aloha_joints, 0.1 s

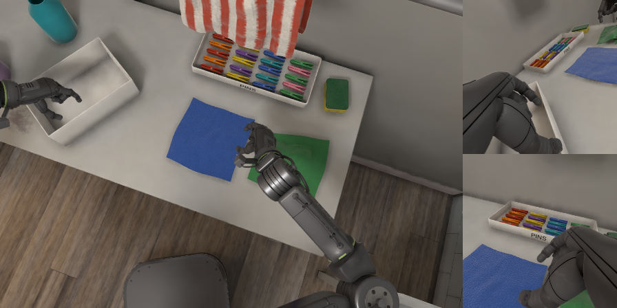R joints 20 80 -18 122 59 -55 82, 511 -323 125, 27 49 -83, 87 -48 0, 28, tips 13 11 105, 13 67 105, 5 37 62, -8 34 55, -18 33 50. L joints 96 30 -97 56 139 -61 -36, 637 103 156, -20 -31 -93, -56 81 -14, 33, tips 13 -8 104, 13 -72 105, 5 -36 62, -8 -34 55, -18 -33 50. Torso joints 678. Camera 269 -253 970, 24 -4 -97, -13 -99 1
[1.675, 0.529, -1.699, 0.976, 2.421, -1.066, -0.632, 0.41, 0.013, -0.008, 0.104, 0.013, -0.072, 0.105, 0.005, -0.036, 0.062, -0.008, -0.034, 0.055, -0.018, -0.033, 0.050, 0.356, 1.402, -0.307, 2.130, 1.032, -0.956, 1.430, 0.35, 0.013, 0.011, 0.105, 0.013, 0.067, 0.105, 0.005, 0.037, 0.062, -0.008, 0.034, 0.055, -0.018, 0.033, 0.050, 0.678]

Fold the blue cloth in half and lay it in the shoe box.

[1.692, 0.460, -1.740, 1.082, 2.381, -0.893, -0.366, 0.45, 0.013, -0.005, 0.104, 0.013, -0.072, 0.105, 0.005, -0.037, 0.062, -0.008, -0.034, 0.055, -0.018, -0.032, 0.050, 0.333, 1.389, -0.319, 2.128, 0.994, -0.938, 1.443, 0.45, 0.013, 0.005, 0.105, 0.013, 0.073, 0.105, 0.005, 0.037, 0.063, -0.008, 0.034, 0.056, -0.017, 0.033, 0.050, 0.678]
